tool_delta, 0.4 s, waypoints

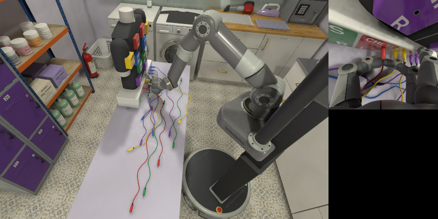R -92 849 919, -55 66 51, 12 -54 83, 0, tips 0 -13 156, 30 99 175, 0 9 159, -30 99 174. Base. Camera 887, 3 76 64, 100 -3 0

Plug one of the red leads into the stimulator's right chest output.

R498504496500500499500t500517490i500497501m500472481r500496502 B501500502
